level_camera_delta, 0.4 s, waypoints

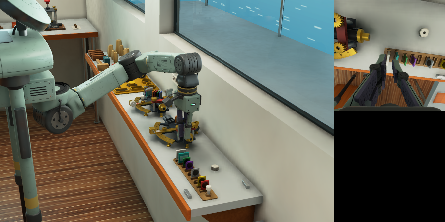R 69 669 1414, -1 100 1, 45 1 -89, 12. Base. Camera 776, 0 38 92, 100 -1 0

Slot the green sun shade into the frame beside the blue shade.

R505528448499515499500
